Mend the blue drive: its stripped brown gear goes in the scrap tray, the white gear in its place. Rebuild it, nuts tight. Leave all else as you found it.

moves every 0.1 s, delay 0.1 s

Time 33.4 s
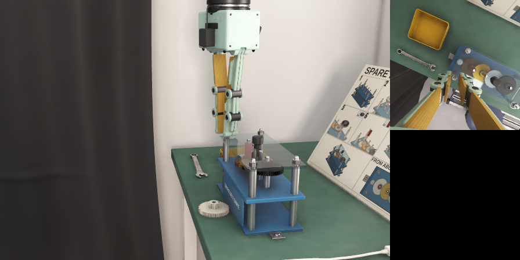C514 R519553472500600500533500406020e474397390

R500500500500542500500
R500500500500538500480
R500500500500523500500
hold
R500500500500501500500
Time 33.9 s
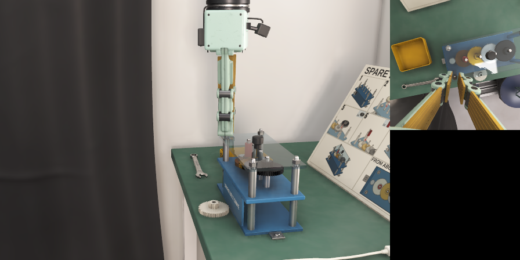C514 R519553472500600500483500402012e474397390

hold
hold
hold
hold
R500500500500482500500
R500500500500465500500
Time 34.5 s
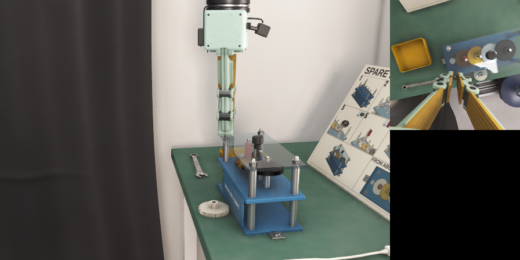C514 R519553472500600500491500400012e474397390

R500500500500457500500
R500500500500458500500
R500500500500458500500
R500500500500457500500
R500500500500457500500
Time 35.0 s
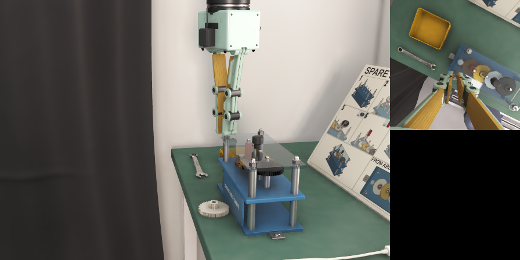C514 R519553472500600500563500422012e474397390

R500500500500458500500
R500500500500458500500
R500500500500457500500
R500500500500457500500
R500500500500458500500
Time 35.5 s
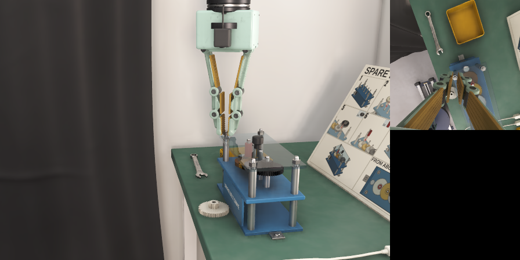C514 R519553472500600500599500489012e474397390

R499500500500458500500
R499500500500457500500
R499500500500457500500
R499500500500457500500
R499500500500458500500
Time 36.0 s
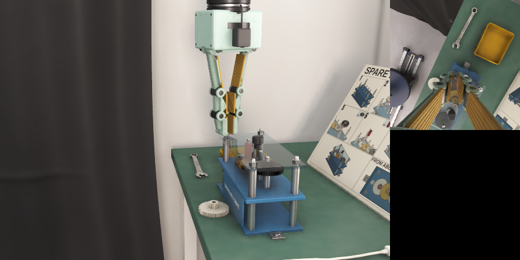C514 R519553472500600500579500561012e474397390

R499500500500458500500
R499500500500457500500
R499500500500457500500
R499500500500458500500
R499500500500458500500
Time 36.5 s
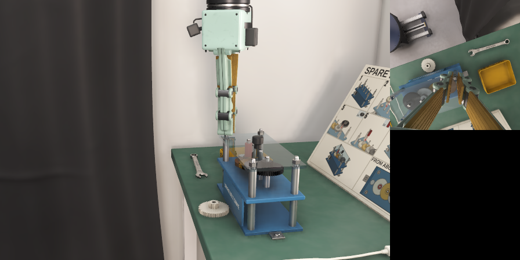C514 R519553472500600500514500599012e474396390

R499500500500457500500
R499500500500457500500
R499499500500457500500
R499497500499460500500
R499497500499475501500
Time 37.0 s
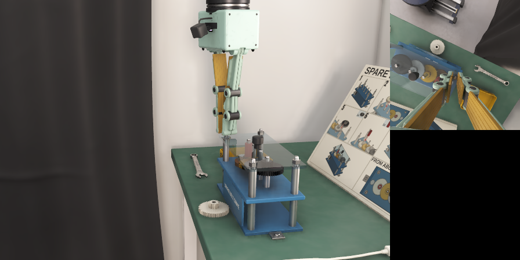C514 R519553472501600500442500581012e473396390

R499497500500491501500
hold
hold
R499499500499491500500
R499500500499483500510
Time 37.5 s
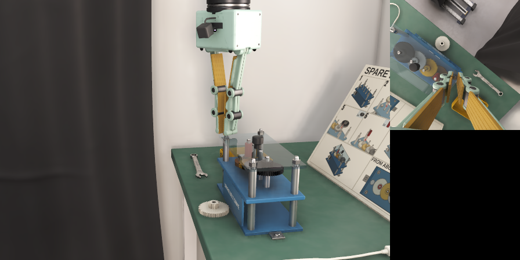C514 R519553472500600500432500573012e474396390

R499500500500486500508
hold
hold
R500500500500503500500
R500500499500515500500
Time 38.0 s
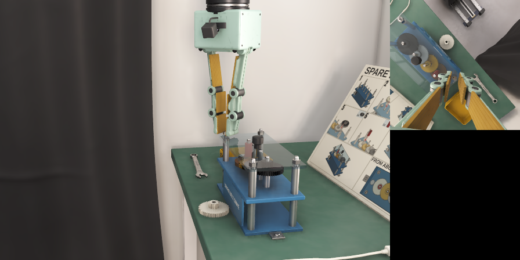C514 R519553472500600500424500565020e474396390

R500500500500528500500
R500500500500535500500
R500500500500536500500
R500500500500536500500
R500500500500536500500
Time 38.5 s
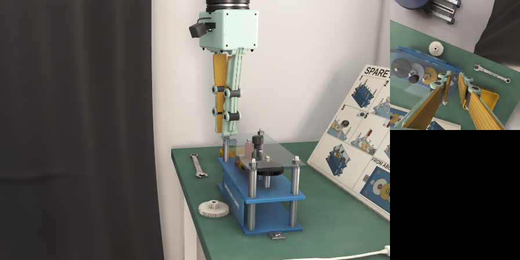C514 R519553472500600500472500596020e474396390

R500500500500536500500
R500501500500534500480
R500500500500522500500
hold
hold
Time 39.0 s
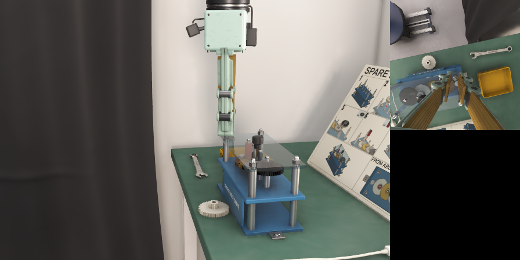C514 R519553472500600500518500598013e474396390

hold
hold
R500500500500500500500
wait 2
R500500500500484500500
R500500500500467500500
R500500500500459500500
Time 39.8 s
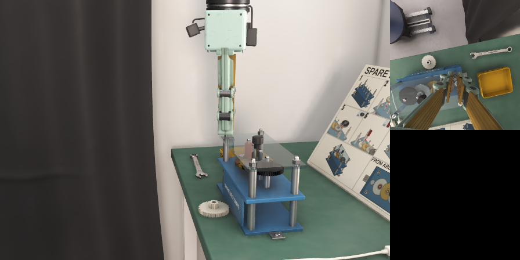C514 R519553472500600500503500600012e474397390

R500500500500460500500
R500499500500460500500
R500497500500463500500
R500497500500476500500
R500499500500491500500
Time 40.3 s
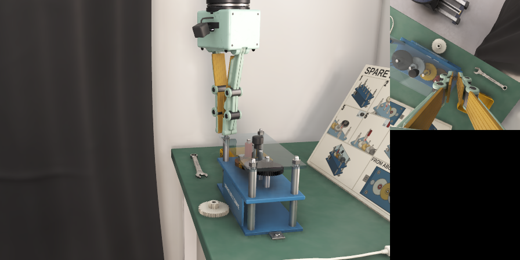C514 R519552472500600500438500578012e474396390

hold
hold
R500493500500501500500
R500486500500504500500
R500481499500515500500
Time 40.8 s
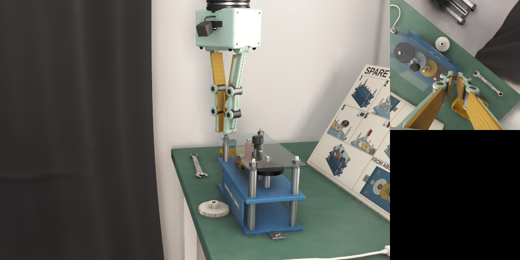C514 R519551472500600500436500577012e473395389

R499484500500527500500
R498490500500536500500
R497497500499540500500
R496501499499541500500
R495501499500541500500
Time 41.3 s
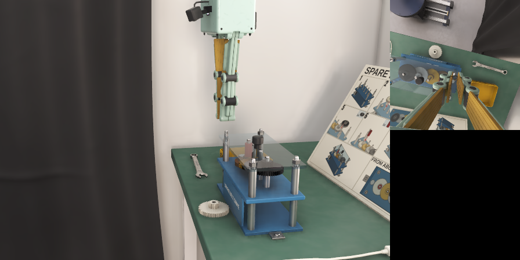C514 R518545472500600500487500599012e472392387

R493499499500541500500
R493499499500541500500
R492500499500541500500
R491500498500541501500
R490500498500541501500
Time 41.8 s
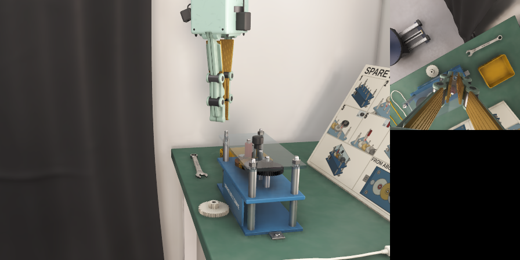C514 R514545471500600500558500582012e469391387

R490500498500541501500
R490500499500542500500
R491499499500542500500
R492500499499541500500
R492500499499541500500
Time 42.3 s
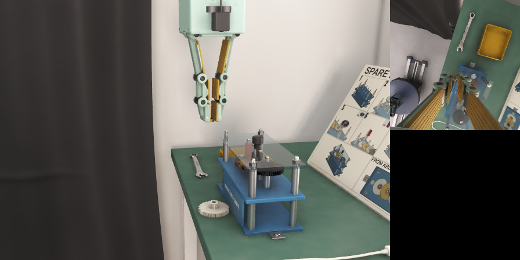C514 R510545470500600500598500520012e467389386

R493502499500541500500
R494505499500541500500
R496517499500541501500
R497530500500542501500
R499541500500542500500
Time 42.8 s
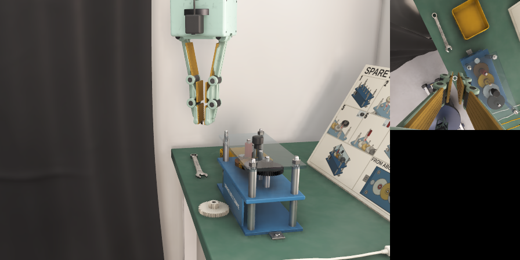C514 R506550469500600499586500449012e467392389

R499545500500542499500
R499548500501541499500
R500548499501539499500
R500545499501530499500
R500541500501519500500
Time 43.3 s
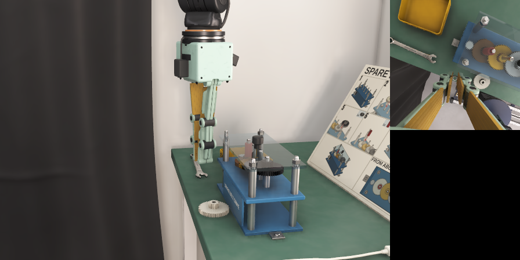C514 R506574469500600499530499404012e471405398

R500531500501508500500
R500520500
R500511500
R500506500501501499512
hold
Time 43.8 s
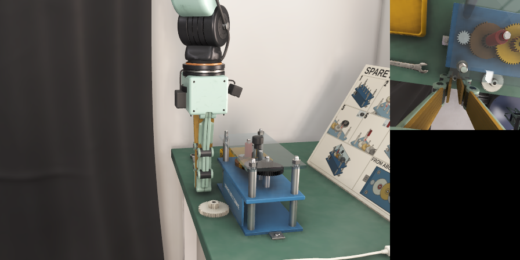C514 R506586469499600499519500402012e473411402

R500501500
hold
hold
hold
R500493500
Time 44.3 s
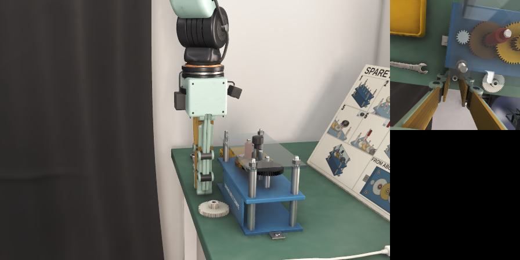C514 R506586469500600500518500402024e473411402

R500483500
R500468500500503500500
R500458500500507500500
R500452500500518500500
R500451500499530500500
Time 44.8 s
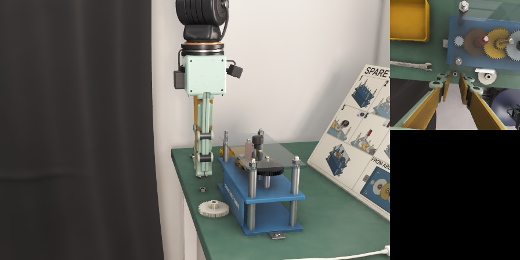C514 R506570469501600501506501400024e469400395

R500453500499537501500
R500453500499539501500
R503456500499540501500
R507461502499540501500
R516476503499540501500
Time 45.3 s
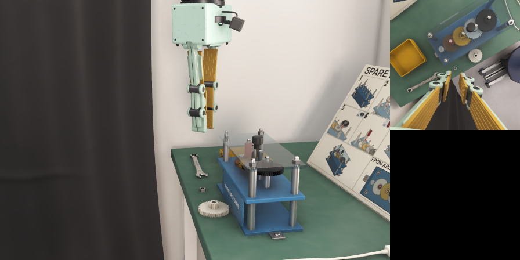C514 R507546470500600501441501420024e466388386

R524488504499539501500
R535498506499539500500
R543501508500540500500
R546501508500540500500
R545502507500539500500
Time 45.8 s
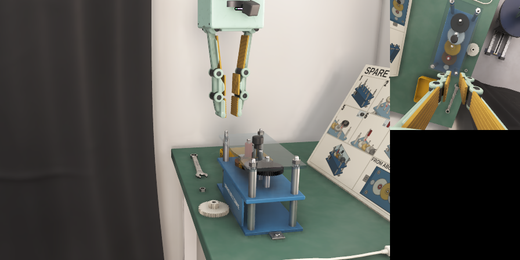C514 R525543473499600499402499479024e476395387

R538503506500539499500
R530506505501537498500
R519515504501527498500
R510524502501516498500
R504525501
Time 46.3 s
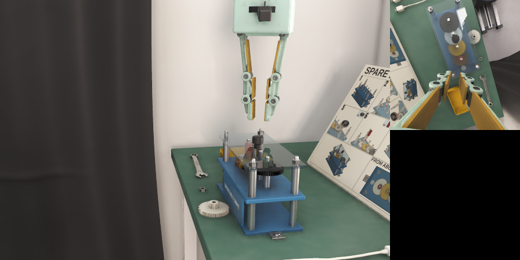C514 R539549475499600499405499533024e484404390

R501518500501502499500
R500510500
R500506500500500499476
R499502500500499499500
R499501500
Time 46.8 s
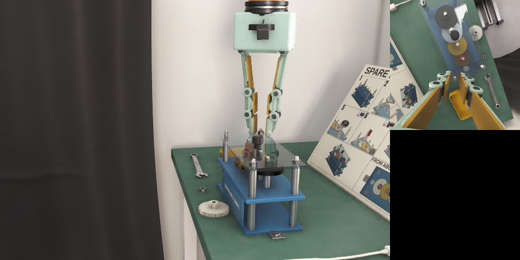C514 R539554475500600500406500534019e485406392

hold
hold
hold
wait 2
R500500500500483500500
R500500500500466500500
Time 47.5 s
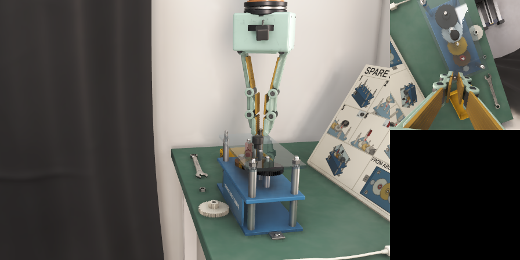C514 R539554475500600500404500526012e485406391

R500500500500457500500
R500500500500457500500
R500500500500457500500
R500500500500457500500
R500500500500457500500
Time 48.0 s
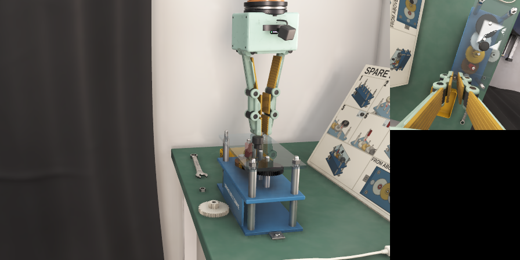C514 R539554475500600500413500451012e485406391

R500500500499458500500
R500500500499458500500
R500500500500457500500
R500500500500457500500
R500500500500457500500
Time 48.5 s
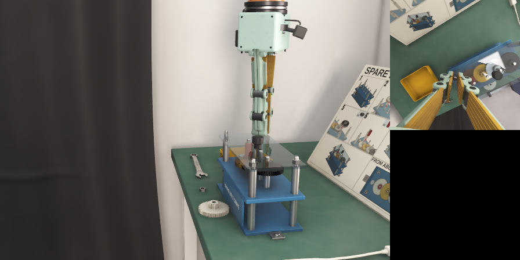C514 R539554475500600500472500404012e485406391

R500500500500457500500
R500500500500458500500
R500500500500458500500
R500500500500457500500
R500500500500457500500
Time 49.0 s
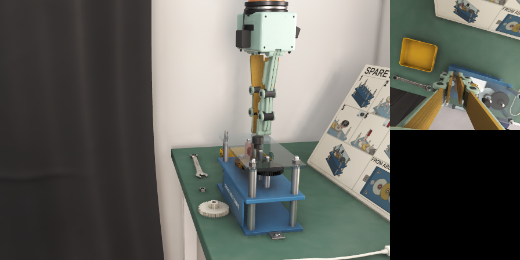C514 R539554475500600500547500412012e485406391

R500500500500457500500
R499500500500458500500
R500500500500458500500
R500500500500457500500
R500500500500457500500
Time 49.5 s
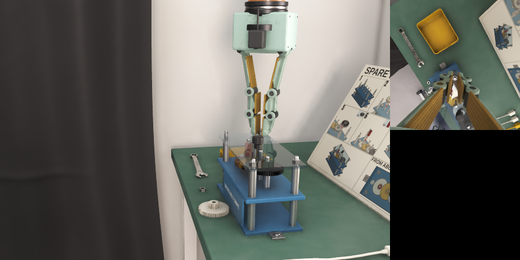C514 R539554475500600500595500470012e485407392

R500500500500457500500
R500500500500457500500
R500500500500457500500
R500500500500457500500
R500500500501458500500
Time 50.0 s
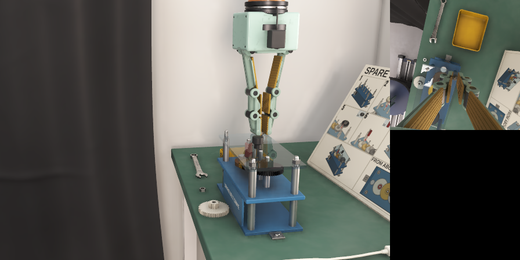C514 R539554475500600500589500546012e485407392

R500500500501457500500
R500500500500457500500
R500500500499457499500
R500500500500458499500
R500500500501458500500
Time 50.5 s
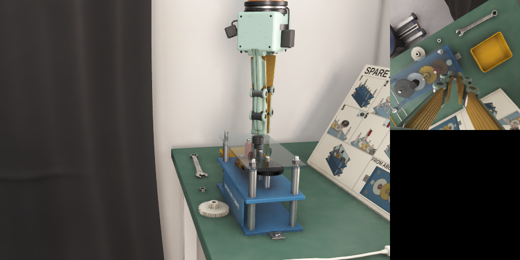C514 R539554475500600500531500595012e485406392

R500500500500458501500
R500500500500457500500
R500500500500457499500
R500500500500457499500
R500500500499457500500
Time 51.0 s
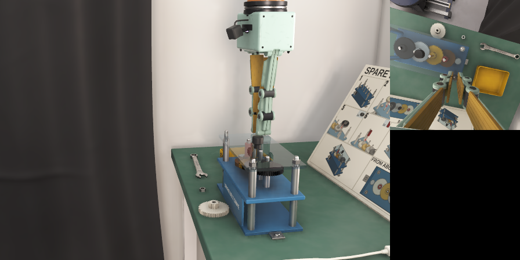C514 R539554475501600500456500590012e485406391

R500500500500462501510
R500500500500478500508
hold
R499500500500500500500
R500500500500506500500
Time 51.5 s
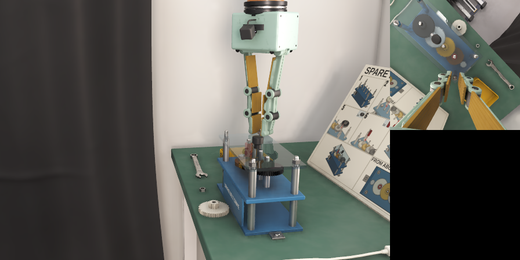C514 R539554475500600500428500569020e485406392

R500500500500521500500
R500500500500535500500
R500500500500542500500
R500500500500544500500
R500500500500543500500
